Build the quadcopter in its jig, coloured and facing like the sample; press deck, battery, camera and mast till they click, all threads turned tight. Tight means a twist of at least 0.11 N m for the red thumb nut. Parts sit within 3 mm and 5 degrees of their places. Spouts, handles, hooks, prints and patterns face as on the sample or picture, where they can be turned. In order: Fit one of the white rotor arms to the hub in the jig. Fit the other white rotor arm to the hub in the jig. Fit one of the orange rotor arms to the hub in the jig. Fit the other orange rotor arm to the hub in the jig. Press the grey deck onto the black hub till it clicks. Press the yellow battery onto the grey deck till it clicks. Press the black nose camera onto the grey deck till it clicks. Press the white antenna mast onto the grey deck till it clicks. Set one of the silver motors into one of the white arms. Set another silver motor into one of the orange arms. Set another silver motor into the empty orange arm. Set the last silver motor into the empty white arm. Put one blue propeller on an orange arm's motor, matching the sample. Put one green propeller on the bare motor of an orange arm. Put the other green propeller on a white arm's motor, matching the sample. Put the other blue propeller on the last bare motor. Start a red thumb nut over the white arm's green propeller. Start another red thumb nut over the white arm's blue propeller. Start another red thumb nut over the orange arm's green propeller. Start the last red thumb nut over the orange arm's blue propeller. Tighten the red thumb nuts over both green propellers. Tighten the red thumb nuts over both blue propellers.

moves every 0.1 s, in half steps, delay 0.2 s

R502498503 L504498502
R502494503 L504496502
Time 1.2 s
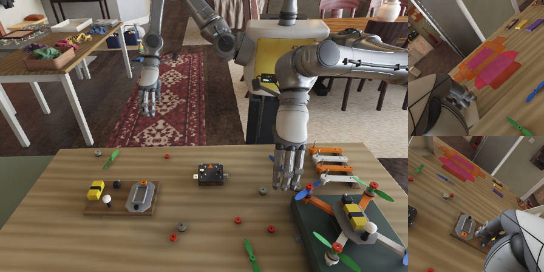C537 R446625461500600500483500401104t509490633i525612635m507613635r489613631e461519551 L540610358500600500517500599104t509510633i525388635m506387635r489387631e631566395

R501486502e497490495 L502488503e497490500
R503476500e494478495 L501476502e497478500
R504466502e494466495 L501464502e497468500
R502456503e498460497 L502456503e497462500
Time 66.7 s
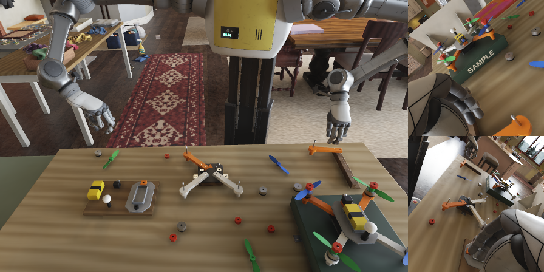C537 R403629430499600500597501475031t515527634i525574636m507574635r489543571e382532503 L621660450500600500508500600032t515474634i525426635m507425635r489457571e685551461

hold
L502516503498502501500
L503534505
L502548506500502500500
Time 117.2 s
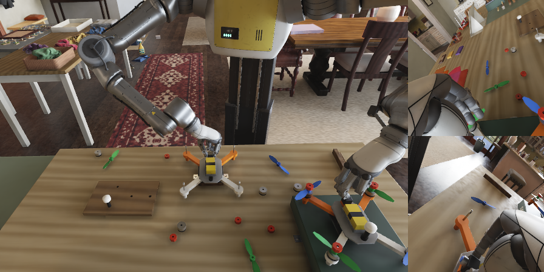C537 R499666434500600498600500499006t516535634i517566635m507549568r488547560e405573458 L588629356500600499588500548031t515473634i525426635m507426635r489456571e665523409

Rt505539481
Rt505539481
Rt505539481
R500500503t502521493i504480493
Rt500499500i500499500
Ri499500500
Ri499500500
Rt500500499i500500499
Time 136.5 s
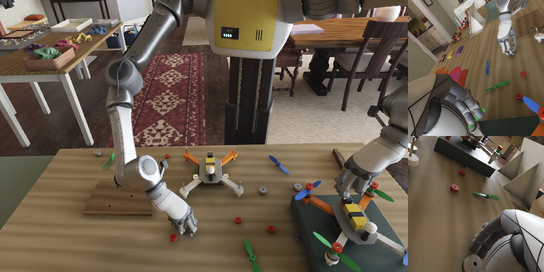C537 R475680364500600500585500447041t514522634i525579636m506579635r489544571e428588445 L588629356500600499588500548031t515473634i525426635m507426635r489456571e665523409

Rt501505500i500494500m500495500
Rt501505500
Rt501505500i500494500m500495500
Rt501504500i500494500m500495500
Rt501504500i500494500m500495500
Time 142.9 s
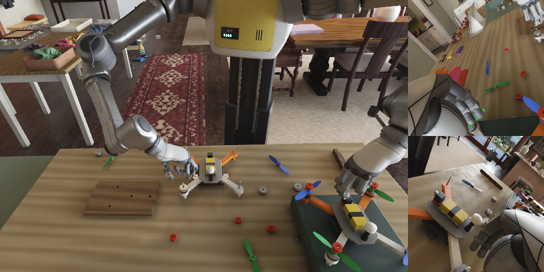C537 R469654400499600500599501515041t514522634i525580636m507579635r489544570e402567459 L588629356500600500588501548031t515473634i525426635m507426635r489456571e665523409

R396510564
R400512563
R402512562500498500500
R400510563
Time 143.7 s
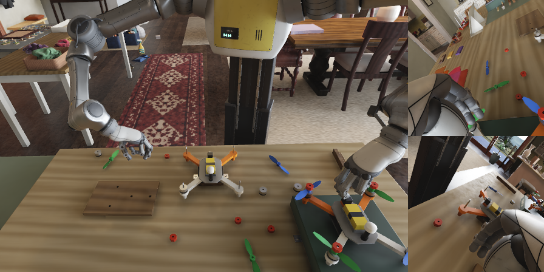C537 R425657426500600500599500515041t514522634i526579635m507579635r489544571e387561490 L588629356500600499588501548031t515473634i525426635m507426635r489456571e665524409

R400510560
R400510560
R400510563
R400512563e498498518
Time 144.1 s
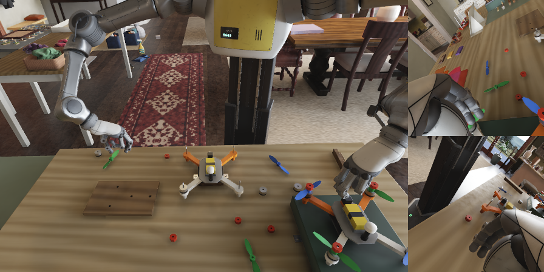C537 R403659439500600500599500515041t514522634i526579635m507579635r489544571e385560500 L588629356500600499588500548031t515473634i525426635m507426635r489456571e665524409

R403516561
R410526556
R431536544
R461546525
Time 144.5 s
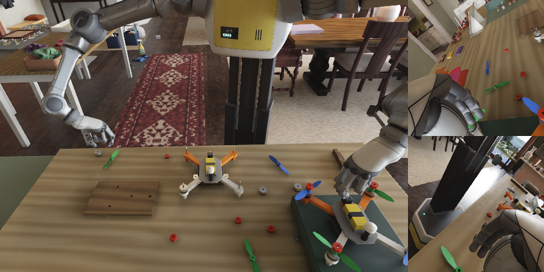C537 R382663452500600500599500515041t514522634i526579635m507579635r489544571e385561504 L588629357500600499588500548031t515473634i525426635m507426635r489456571e665524409

R485538510
R498518504
hold
hold
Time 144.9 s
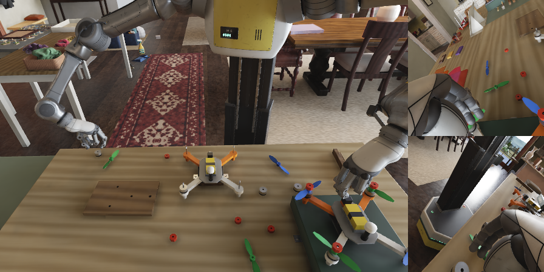C537 R373671457501600500599500515041t514522634i526579635m507579635r489544571e387568502 L588629356500600499588500548031t515473634i525426635m507426635r489456571e665524409

hold
hold
R503498500
R504498499
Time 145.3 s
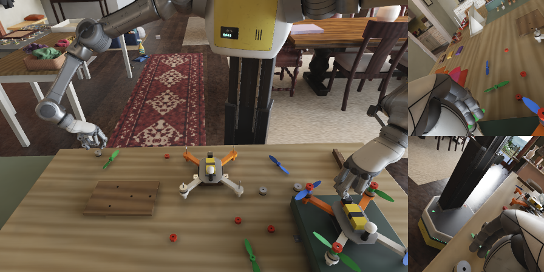C537 R373671457500600500599500515041t514522634i526579635m507579635r489544571e387568502 L588629357500600499588500548031t515473634i525426635m507426635r489456571e665524409

hold
hold
hold
R502516503499502498500
R503536505
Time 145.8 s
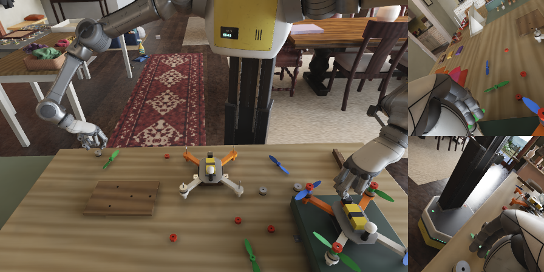C537 R374671457500600500599500516041t514522634i526579635m507579635r489544571e387568502 L588629356500600499588500548031t515473634i525426635m507426635r489456571e665524409

R505542504
R502534503
R502518503
hold
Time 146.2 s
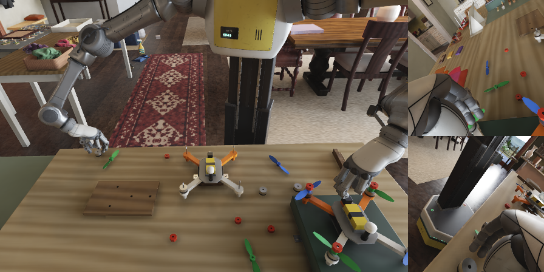C537 R374678457501600500599499515041t514522634i526579635m507579635r489544571e390575499 L588629356500600499588500548031t515473634i525426635m507426635r489456571e665524409

R501498502
hold
Rt500502500i500499500m500499500
Rt501505500i500495500m500495500
hold
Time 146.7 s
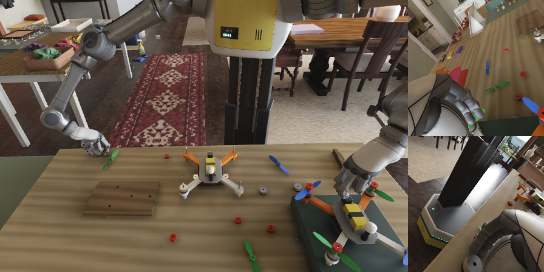C537 R374680457501600500599500515041t514522634i526579635m507579635r489544571e391576499 L588629357500600499588500548031t515473634i525426635m507426635r489456571e665524409

Rt501504500i500495500m500495500
Rt501504500i500495500m500495500
Ri500495500m500495500
Rt501504500i500495500m500495500
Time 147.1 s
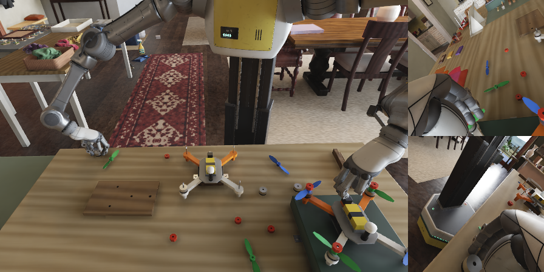C537 R374680457500600500599500515029t515528634i526572635m507573635r489544571e391576499 L588629356500600499588500548031t515473634i525426635m507426635r489456571e665524409

Rt501504500i500495500m500495500
Rt501504500i500495500m500495500
Rt500499500i500501500m500495500
Rt500505499i499498499m500499499
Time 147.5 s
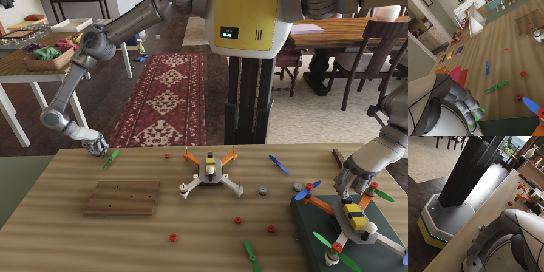C537 R374680457500600500599500515021t515530634i526568636m507567635r489544571e391576499 L588629356500600499588500548031t515473634i525426635m507426635r489456571e665524409

Rt501514496i499494498m499496498r500500498
Rt502518495i499492498m499495497r500500497
Rt501515496r500500497
R501494502t501515496i499491497m500493497r500500497
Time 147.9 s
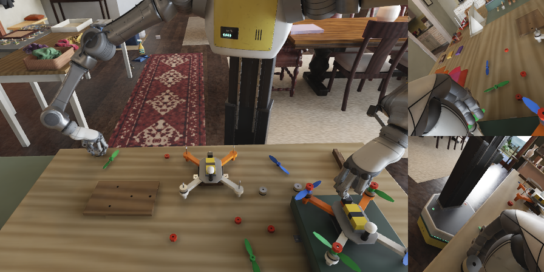C537 R374680457500600500599500515019t516532634i526568636m507566635r489544569e391576499 L588629356500600499588500548031t515473634i525426635m507426635r489456571e665524409

R501474502t501515496r500500497
R506450501t501516495i498490497r500500497
R533432499t501517495m500493497r500500497
R564426494t501519495i498490497m499492497r500501497
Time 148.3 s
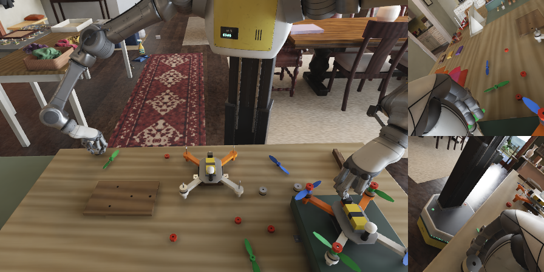C537 R375675457500600500599500515019t516532634i526567635m507566635r489544566e388571501 L588629356500600499588500548031t515473634i525426635m507426635r489456571e665524409

R592442489t501520494i498489497r500501497
R613464487t502521493i498488496m499491496r500501497
R620476487t501520493r500501498
R622480485t501520493
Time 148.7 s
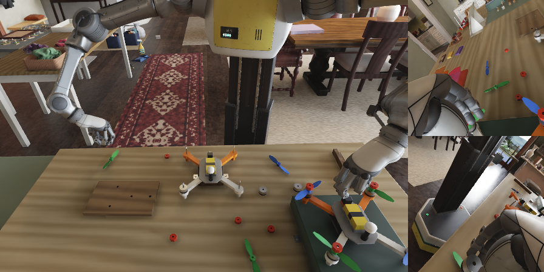C537 R393663455499600500599501515018t516532634i525568636m506566635r489545562e384558509 L588629357500600499588500548031t515473634i525426635m507426635r489456571e665524409

R623482487t501520493r500502499
R621482488t501520494e499494481
R622480485t501520494
R622480485t501520494
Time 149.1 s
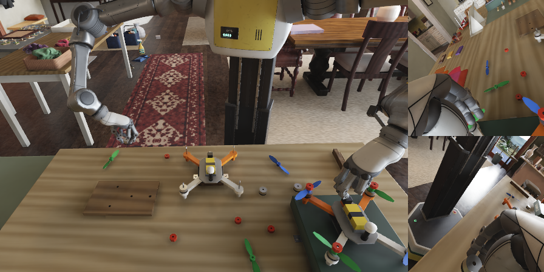C537 R418659452499600500599501515018t516532634i525567636m506565635r489547560e384555509 L588629356500600499588500548031t515473634i525426635m507426635r489456571e665524409

R622480485t501521494
R622482485t501521493m500492497
R622480485t501521493
R621482488t501521493
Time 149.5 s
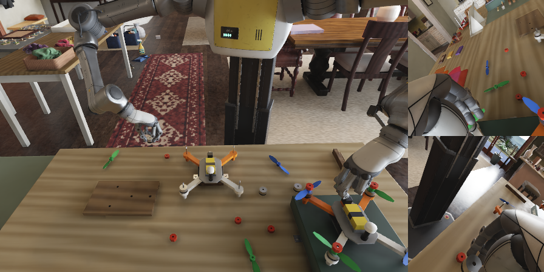C537 R444655449500600500599500515018t516532634i525567635m506565635r489547560e384557501 L588629356500600499588500548031t515473634i525426635m507426635r489456571e665524409

R617490489t501520493
R608500490t500520493
R575520492t500520493
R539536497t500520493
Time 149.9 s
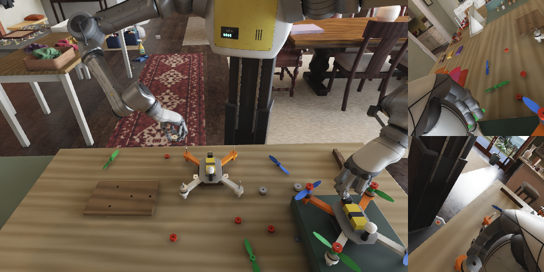C537 R467653446500600500599500515018t516532634i525567635m506565635r489547560e387561490 L588629356500600499588500548031t515473634i525426635m507426635r489456571e665524409

R514528502t500520493
Rt500520494
Rt500520494
Rt500520494
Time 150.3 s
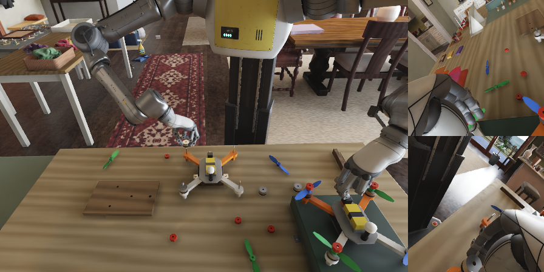C537 R475659445500600500599500515018t516532634i525567635m506565635r489547560e391568482 L588629356500600499588500548031t515473634i525426635m507426635r489456571e665523409

Rt500521494
Rt500521493
R498500501t500521493
R497500502t500520493
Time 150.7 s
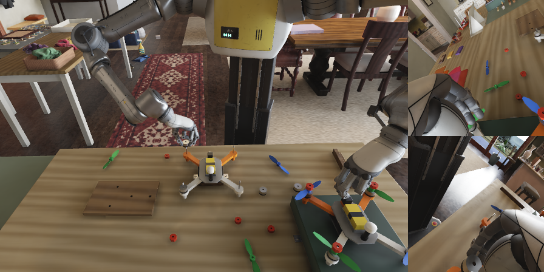C537 R475659445500600500599500515018t516532634i525567635m506565635r489547560e391568483 L588629356500600499588500548031t515473634i525426635m507426635r489456571e665524409

Rt500520493
Rt499520493
Rt499520494
Rt499520494
R500502503t499520494
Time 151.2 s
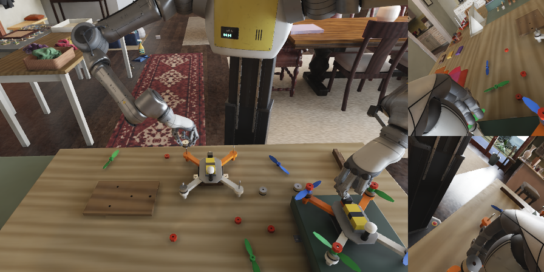C537 R474659445501600500599500515018t516532634i525567635m506565635r489547560e391568483 L588629356500600499588500548031t515473634i525426635m507426635r489456571e665524409

R501508504t499520494
R501512504t499521494
R501514504t499521493
R500510503t499521493
Rt499520493
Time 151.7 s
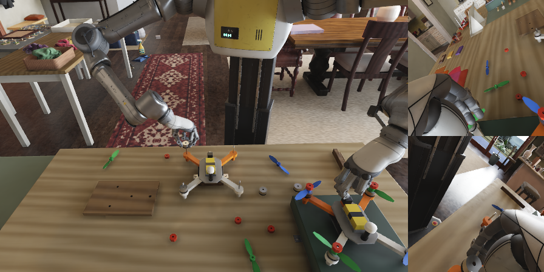C537 R475661445500600500599500515018t516532634i525567635m506565635r489547560e392569483 L588629356500600499588500548031t515473634i525426635m507426635r489456571e665524409

Rt499520494
Rt499520494
Rt499520494
R500506503t499520493
R500520503t499520493
R500530503t498520493
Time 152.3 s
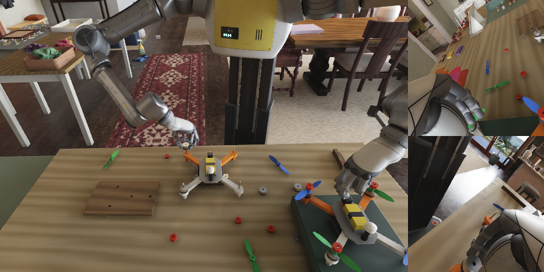C537 R474662445501600500599500515018t516532634i525567635m506565635r489547560e392570483 L588629356500600499588500548031t515473634i525426635m507426635r489456571e665524409

R501530502t498520494
R501526502t498520494
R500520503500500500500t498520494
R500512503t498520494
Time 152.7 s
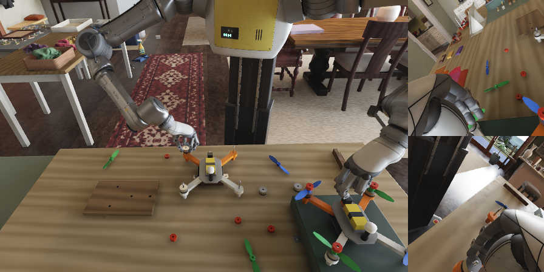C537 R475668445501600500599499515018t516532634i525567635m506565635r489547560e394575483 L588629356500600499588500548031t515473634i525426635m507426635r489456571e665524409

Rt498520494
Rt498521493m500493497
Rt498521493
Rt498521493
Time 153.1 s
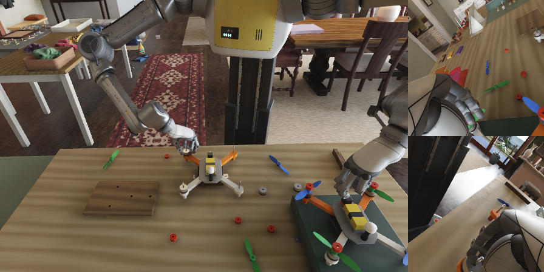C537 R475671445501600500599499515018t515532634i525567635m507565635r489547560e394575483 L588629356500600499588500548031t515473634i525426635m507426635r489456571e665524409

Rt498521493
Rt498521493 Le499508498
Rt498521493 Le506514505
Rt498521493 Le509522509
Rt498520493 Le509522509
Rt497521493 Le510526510
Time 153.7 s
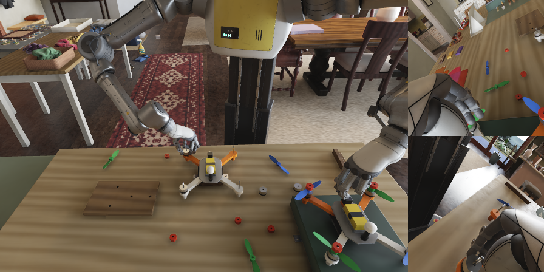C537 R475671445501600500599499515018t516532634i525567635m507565635r489547560e394576483 L588629356500600499588501548031t515473634i525426635m507426635r489456571e666526411

Rt497520493 Le510526510
Rt497520493 Le512532514
Rt497521493 Le513534515
Rt497520494 Le509536513
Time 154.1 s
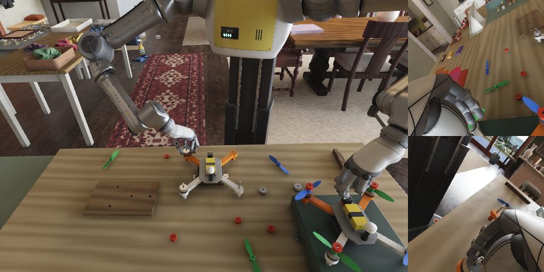C537 R475670445501600500599499515018t516532634i525567635m507565635r489547560e394575483 L588629356500600499588500548031t515473634i525426635m507426635r489456571e669531414

Rt497520494 Le509540513
Rt497520494 Le510546518
Rt497521493 Le508552519
Rt497521493 Le507558520
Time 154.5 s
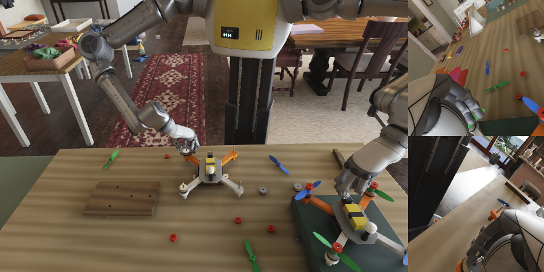C537 R475671445501600500599499515018t515532634i525567635m507565635r489547560e394576483 L588629356500600500588500548031t515473634i525426635m507426635r489456571e671539418

Rt497521493 Le506564523
Rt497521493 Le503574525
Rt497521493 Le501580529
Rt497521493 Le493590529
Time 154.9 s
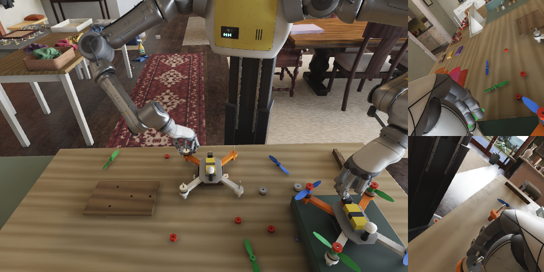C537 R475671445501600500599499515018t515532634i525567635m507565635r489547560e394576483 L588629357500600500588501548031t515473634i525426635m507426635r489456571e673552423

Rt497521493 Le485600530
Rt497515496i499492497m500495498 L499498506499498498500t500503500i500498500m500498500e479598532
Rt499504499i500498499m500499499 L496504522499484498500t499505500i500495500m500495500e485576538
Rt500499500i500501500m500501500 L490510541500466500500e492562547
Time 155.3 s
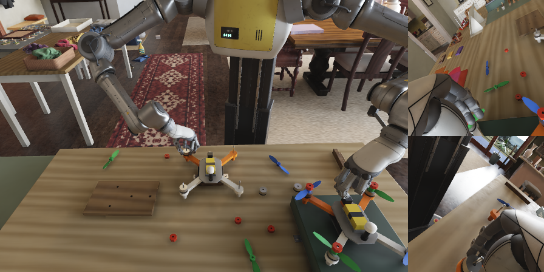C537 R475671445501600500599499515018t515532634i525567635m507565635r489547560e394576483 L588629357500600500588501548031t515473634i525426635m507425635r489456571e671572431

L484514565500448500500e485580569
Ri500501500m500501500 L481518581500436500500e467606589
Rt500499500i500501500m500501500 L482520589499428498500e445622600
Rt500497500i500503500m500503500 L478520591499424498500
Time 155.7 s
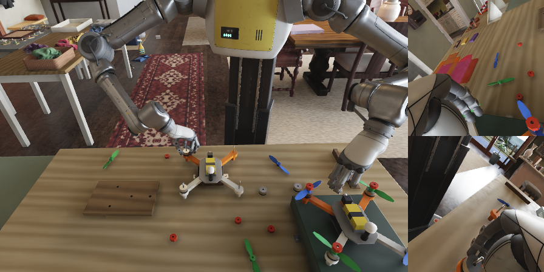C537 R475671445501600500599499515022t515530634i526568635m507567635r489547560e394576483 L586633369500600500565500576040t514477634i525421635m507421635r489456571e668589447

R498500501t499493500i500508500m500510500r500498504 L478520591500424500500
R498494501t499493500i500508500m500511500r500499505 L478524591500424500500
R500470500t499496500i500506500r500499506 L480532593500424500500
R498442501t500499500m500503500r500499506 L479544588502428499500
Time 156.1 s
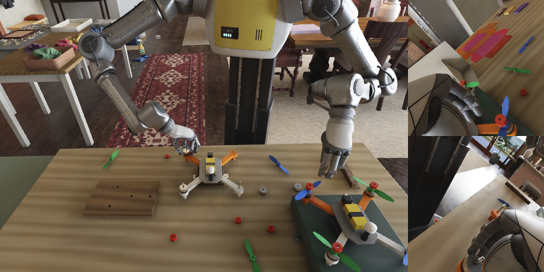C537 R474670445501600500599499515035t514524634i526575635m507575635r489546563e394575483 L582637388499600499514501599040t514477634i525421635m507421635r489456571e649613469

R484416499500504500500r500499505 L482572571500444497500e410540588
R467404494500510500500r500498504 L487594548500462497500e446516572
R435416484500520500500 L493604525502482499500e475502547
R406440481502528499500 L499602508e494498526
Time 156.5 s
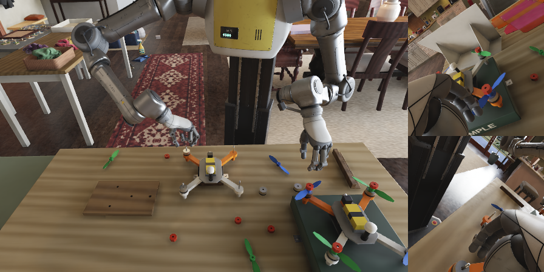C537 R471654445500600499599500511039t514523634i526578635m507578635r489544570e389564486 L579652403500600499470501596040t514477634i525421635m507421635r489456571e631623489

R389456478502530499500 L500582503500500500500e501498512
R383462477500532500500 L501556502e501498504
R382464475498534501500 L501528502
R382464475500534503500
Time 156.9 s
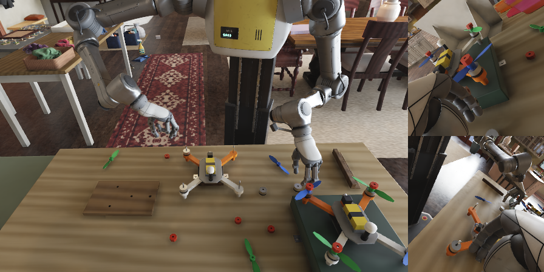C537 R448643440501600500599499490039t514523634i526578635m507578635r489543571e383552501 L578670404501600500468501595040t514477634i525421635m507421635r489456571e630622493

R385464476501532502500 L503500500
R387464474500532500500
R388466476498532501500
R395468479500530503500
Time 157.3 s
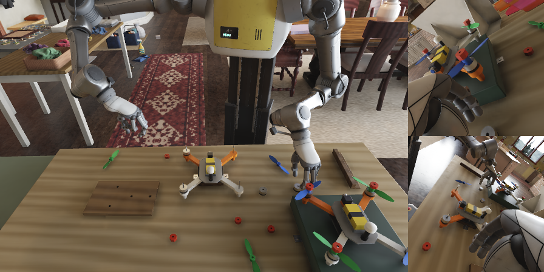C537 R423635434501600500594499465039t514523634i526578635m507578635r489543571e382544511 L579671404500600500468501595040t514477634i525421635m507421635r489456571e630622494

R415472484500524503500
R442480487500518503500
R471490493
hold
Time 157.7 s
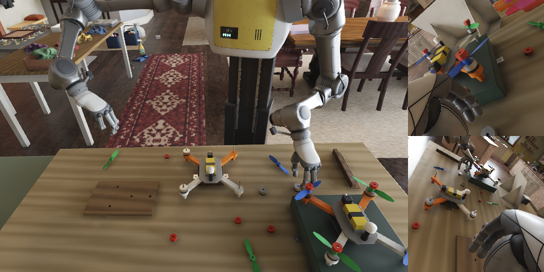C537 R404630430500600500586500449039t514523634i526578635m507578635r489543571e382540515 L578671404500600500468501595040t514477634i525421635m507421635r489456571e630622493

hold
hold
R504496502500502500500
hold
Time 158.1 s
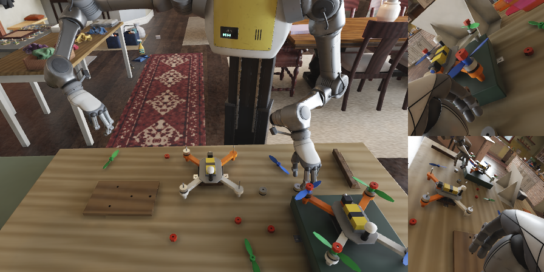C537 R402630430500600500585500448039t514523634i526578635m507578635r489543571e382540515 L579671404500600500468501595040t514477634i525421635m507421635r489456571e630622493

R503498500500500500500 L504500499
hold
hold
hold
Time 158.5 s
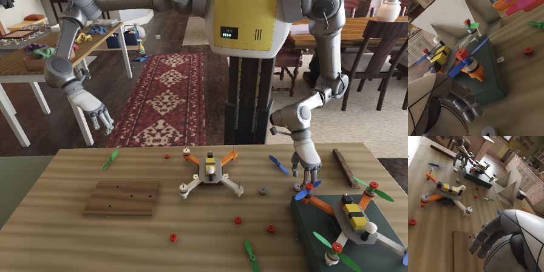C537 R403630430500600500585500447039t514523634i526578635m507578635r489543571e382540515 L579671403500600500468501595040t514477634i525421635m507421635r489456571e630622493

L503518500
L503536500501500502500
L503542500
L503536500
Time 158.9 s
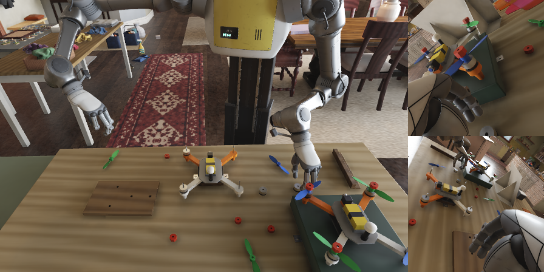C537 R403630430500600500585500448039t514523634i526578635m507578635r489543571e382540515 L579675403500600500468500595040t514477634i525421635m507421635r489456571e630622494

L501522502
hold
hold
L503498500
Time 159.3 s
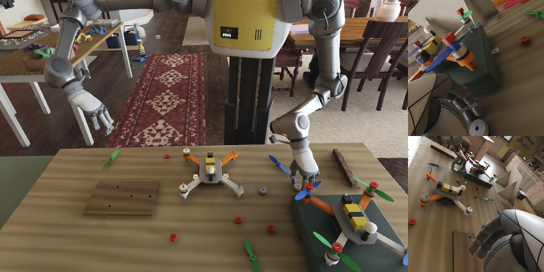C537 R403630430500600500585500448039t514523634i526578635m507578635r489543571e382540515 L579680403500600500468500595040t514477634i525421635m507421635r489456571e629623494

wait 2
Lt501495500i500503500m500503500
Lt501494500i500505500m500505500
Lm500505500
Lt501496500i500505500m500505500
Lt501496500i500504500m500505500
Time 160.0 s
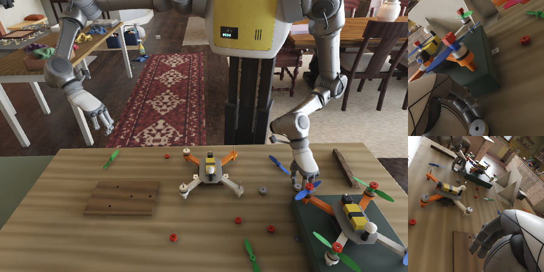C537 R403630430500600500585500448039t514523634i526578635m507578635r489543571e382540515 L579680403500600500468500595032t515473634i525425635m507424635r489456571e629623494

Li500505500m500505500
Lt501496500i500505500m500505500
Li500505500m500505500
Lt500499500i500501500m500501500
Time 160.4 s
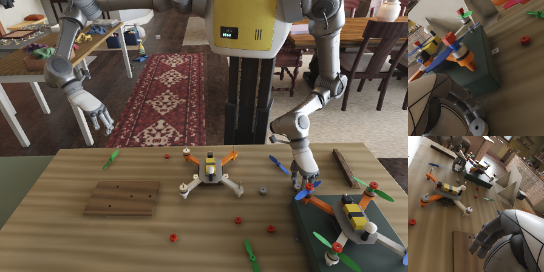C537 R403630430500600500585500448039t514523634i526578635m507578635r489543571e382540515 L579680403500600500468500595023t515469634i525430635m507430635r489456571e629623494

Lt501491498i499503499m500503498r500500499
Lt502483495i499506498m500507497r500500497
Lt502478493i499509497m500510496
L503488500t502480493i499510497r500500497e504500495
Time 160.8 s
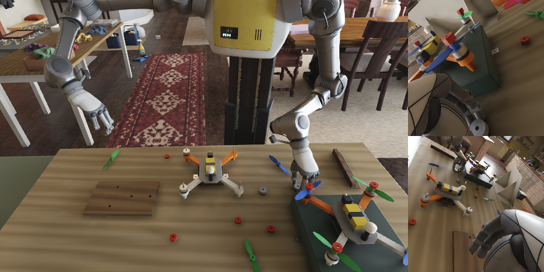C537 R403630430500600500585500448039t514523634i526578635m507578635r489543571e382540515 L579680403500600500468500595020t516468634i525431635m507432635r489456570e629623494

L503466500t502480494i498511497m499511496r500500497e507498495
L491444509500510500500t502480494r500500497e517494493
L474428523500530500500t502480494r500500497
L458432534500552500500t502480493r500499497
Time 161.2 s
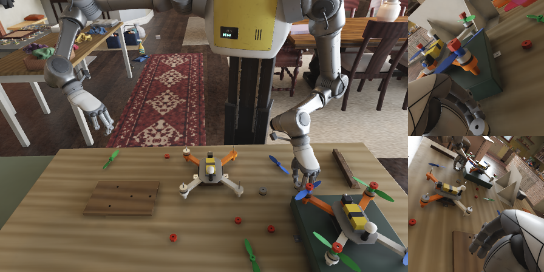C537 R403630430500600500585500448039t514523634i526578635m507578635r489543571e382540515 L578673404500600500471500596018t516467634i526432636m506432635r489456566e631622493

L446452545500568500500t502480493r500499497
L440472550500576500500t502480493r500499497e570468453
L435480550501578502500t501480493r500499498e566468437
L437482549502578503500t501480493r500499498e555470425
